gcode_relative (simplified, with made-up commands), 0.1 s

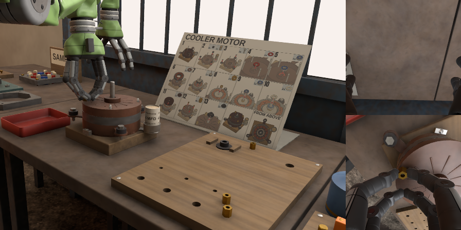R 309 54 100, -1 -17 -98, 100 -3 0, 7, tips 18 -12 146, 18 11 146, -18 6 146, -18 -5 145. L 483 328 125, 0 0 -100, -31 95 0, 126, tips 19 86 139, 18 -86 139, -18 -86 139, -18 87 139. Base. Camera 40 -710 307, 54 78 -30, 83 -55 6

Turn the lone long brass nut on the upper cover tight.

T1 G91 G1 X-2.9 Y1.3 Z0.0 A0.2 B0.0 C-10.9 S0.0
